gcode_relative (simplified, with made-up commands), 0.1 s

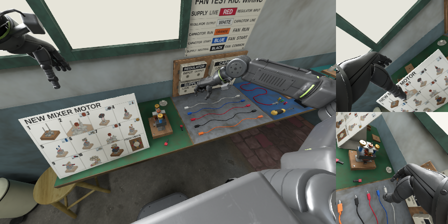R 490 -317 1021, 0 0 -100, 78 63 0, 24, tips 13 14 104, 12 64 105, 5 37 62, -8 34 55, -18 33 50. L 499 176 1219, 0 0 -100, -100 0 0, 81, tips 13 10 103, 18 -89 104, 3 -90 105, -11 -90 102, -24 -88 86. Base. Camera 127 -25 1390, 63 -20 -75, -31 -95 0

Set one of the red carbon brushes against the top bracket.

T1 G91 G1 X-0.7 Y8.5 Z-14.3 A0.0 B0.0 C3.2 S22.1
T1 M100 (thumb) 0.1 -2.4 1.1
T1 M100 (index) -1.0 -0.3 0.0
T2 G91 G1 X0.3 Y0.3 Z-0.2
